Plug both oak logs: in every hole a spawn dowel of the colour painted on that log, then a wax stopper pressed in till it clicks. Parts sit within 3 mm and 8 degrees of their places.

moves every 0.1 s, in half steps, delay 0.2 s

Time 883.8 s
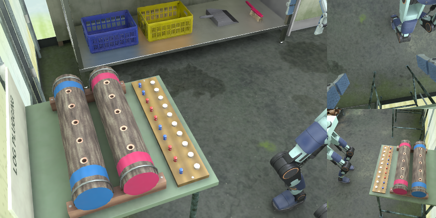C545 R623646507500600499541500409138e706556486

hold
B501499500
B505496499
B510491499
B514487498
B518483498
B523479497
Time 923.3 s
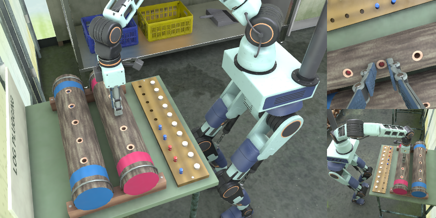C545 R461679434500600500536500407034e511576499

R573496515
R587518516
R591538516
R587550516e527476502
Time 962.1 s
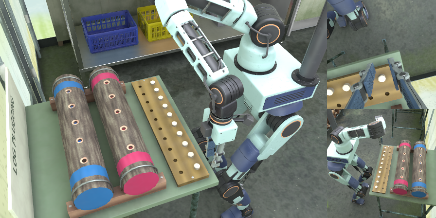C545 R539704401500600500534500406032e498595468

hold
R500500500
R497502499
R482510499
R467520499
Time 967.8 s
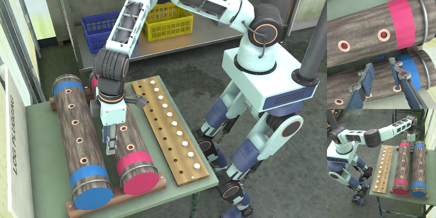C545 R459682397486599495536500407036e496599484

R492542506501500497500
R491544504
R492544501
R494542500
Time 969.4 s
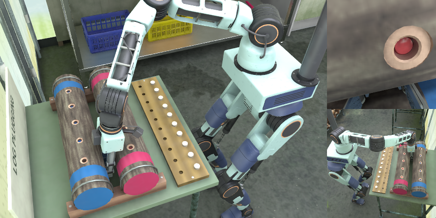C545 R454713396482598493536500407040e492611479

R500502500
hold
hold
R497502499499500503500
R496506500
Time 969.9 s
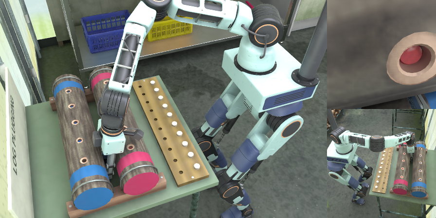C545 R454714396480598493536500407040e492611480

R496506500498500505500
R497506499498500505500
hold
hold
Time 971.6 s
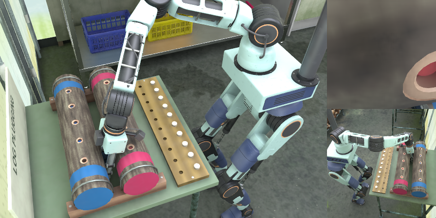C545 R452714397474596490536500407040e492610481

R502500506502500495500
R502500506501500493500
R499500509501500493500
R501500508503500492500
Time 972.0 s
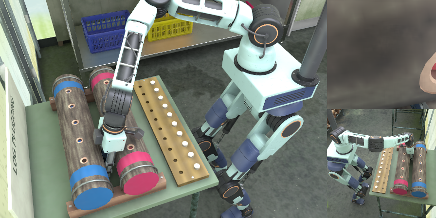C545 R452714398477597491536500407040e492610482

R501500508503500492500
R501500508503500492500
R500500511503500492500
R499500509503500492500
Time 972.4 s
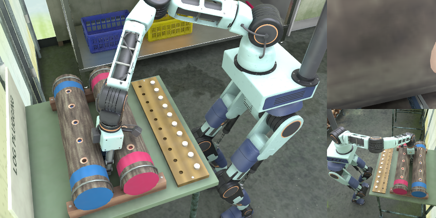C545 R452714400482598493536500407040e492612482

R502502510504500490500
R502502510504500490500
R502502510504500490500
R502500510504500490500
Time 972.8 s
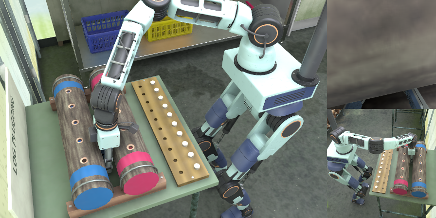C545 R453714403489599496536500407040e491614482

R502500510504500490500
R502502510503500492500e500496489
R501502508503500492500e502492488
R500500506503500492500e502494488
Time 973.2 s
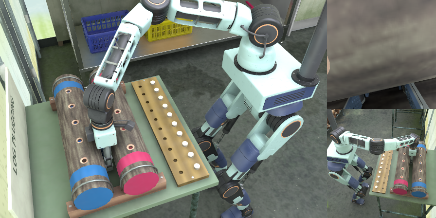C545 R453715405497600499536500407040e491615480

R501494502
R501486497
R500472496
R500458496501500497500
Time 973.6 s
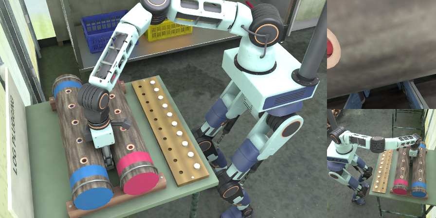C545 R453714406501600501536500407040e491613479

R501446497
R501436497
R499430498
R498434496501500497500
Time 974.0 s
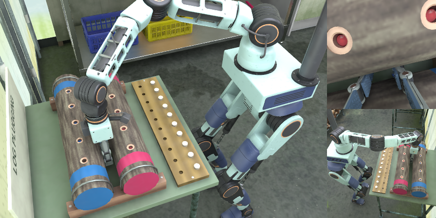C545 R453704405502600501536500407040e493608479

R498448496
R501462497
R502480499
hold
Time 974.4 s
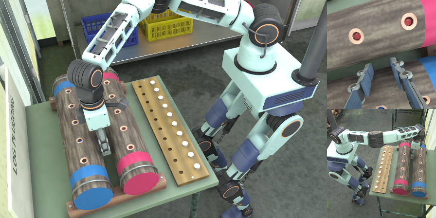C545 R453691404503600501536500407040e494603478

hold
hold
hold
R503492492498500505500
R509484485496500510500
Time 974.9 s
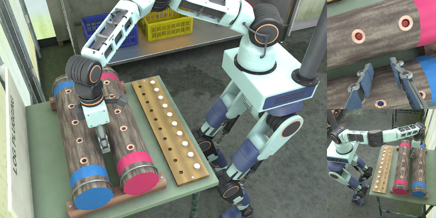C545 R453689404503600502536500407040e494602478

R515480483495500513500
R515482483495500513500
R512486486498500510500
R506490493498500505500
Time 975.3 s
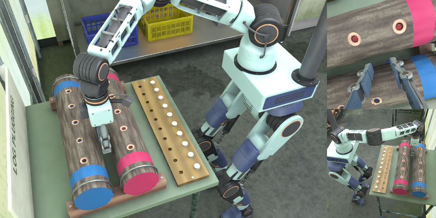C545 R455686401496600498536500407040e496597480

R503496497
hold
hold
hold
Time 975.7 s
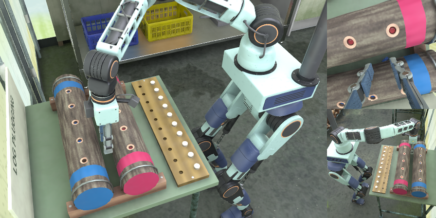C545 R457684400492600497536500407040e497595481

R497516499
R497532499501500502500
R497548497499500503500
R497558497
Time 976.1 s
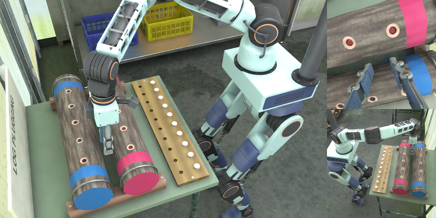C545 R456688400492600497536500407040e496596480

R495566498497500503500
R492566497498500505500
R494560496499500507500
R492556497498500510500
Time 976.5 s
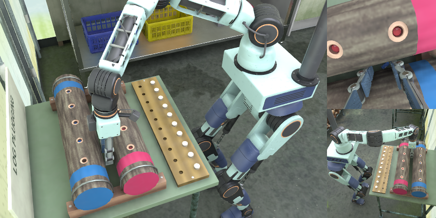C545 R455701399489599496536500407040e494603479

R492544497496500510500
R490534498494500511500
R490526498495500513500
R490518498495500513500
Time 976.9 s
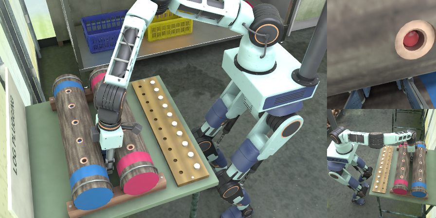C545 R454712398482598493536500407040e493606479

R492508497496500512500
R493502499496500510500
hold
hold
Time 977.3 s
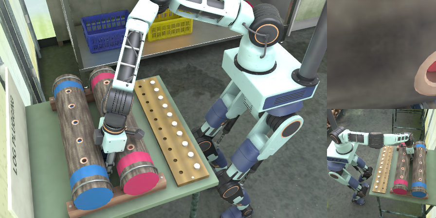C545 R452714398474596490536500407040e493605479

R498500505498500501500
R499500507499500498500
R499500507
R498502505
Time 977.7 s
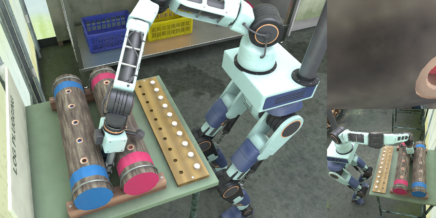C545 R452714398474596491536501407040e493605479

hold
R501500502
R502500504501500497500
R502500504502500495500
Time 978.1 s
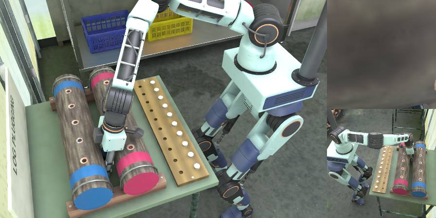C545 R451714399474596490536500407040e493605480

R502500506501500493500
R500500506503500492500
R500500506503500492500
R502500506503500492500
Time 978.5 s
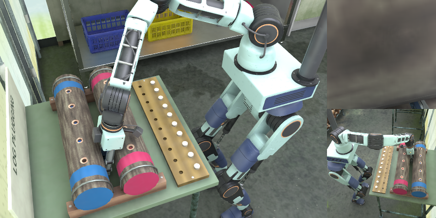C545 R452714401479597492536500407040e493606480

R502500510504500490500
R501502508504500490500
R501502508504500490500
R502500506502500490500
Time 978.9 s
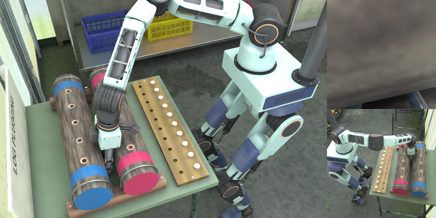C545 R452715402486599495536500407040e492609480

R505492502501500493500
R508484499504500494500
R508468494504500494500
R508454492501500493500
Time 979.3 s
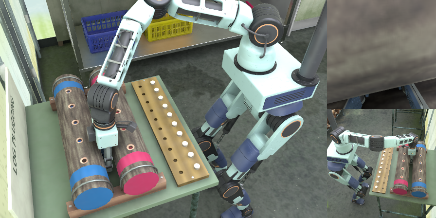C545 R453713403492600497536500407040e492609479

R506440493501500493500
R506434493504500494500
R505432491502500495500
R504438494502500495500
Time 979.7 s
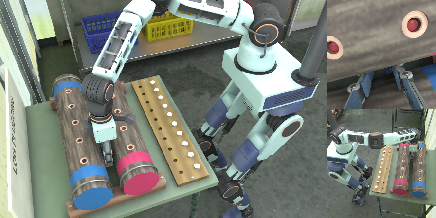C545 R455701401497600499536500407040e493605478

R501452497
R500468496501500497500
R499484498
hold
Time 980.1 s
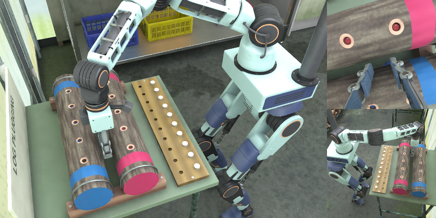C545 R455690400500600500536500407040e495601477

hold
hold
R502488499
R502474499500498500520
R500460500501492502500
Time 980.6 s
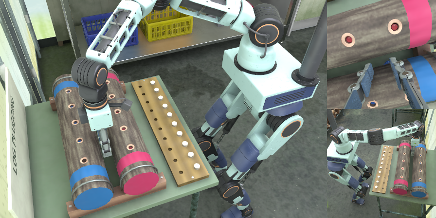C545 R455689400500600500536500407040e495600477

R498454501501486502540
R500464500501476502540
R497476497502468504540
R494486496504466505540
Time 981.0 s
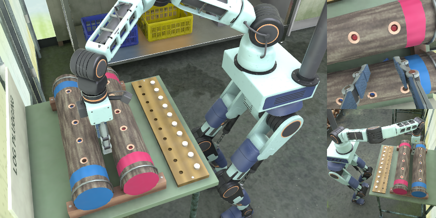C545 R455680400499600500543501410069e497596477

R494488492504464505540
R493490488502464504534
R490492487502464504500
R488494488502464506500
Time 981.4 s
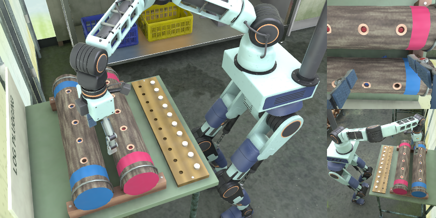C545 R454677399495600501566504425125e497596476

R488496486502466506500
R485498485502466506500
R484500483502464504500
R486502482502464504500
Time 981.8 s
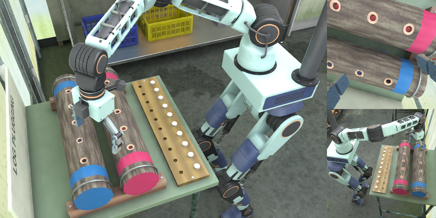C545 R451676396492600501583507445138e496597473

R486504482502466506500
R486504482502466506500
R486506482502466506500
R485508485502464506500
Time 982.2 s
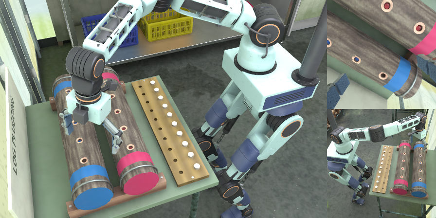C545 R448676392488599500595511470138e496600470

R487508484502464506500
R489510485502466504500
R488512488502466504500
R489512489502464506500
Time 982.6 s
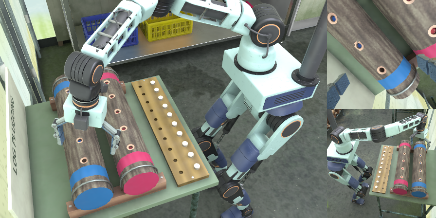C545 R445678388485599498599515497138e495602468

R494514490502464506500
R495516493502464504500
R497516497502468504500
R497508499500480504500
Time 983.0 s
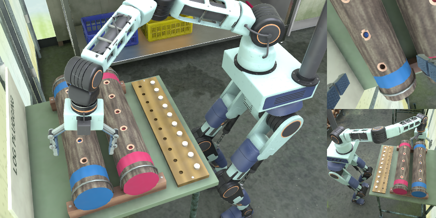C545 R443681386483598495595518524138e494605468

hold
R501500502500500500500
hold
R498502501
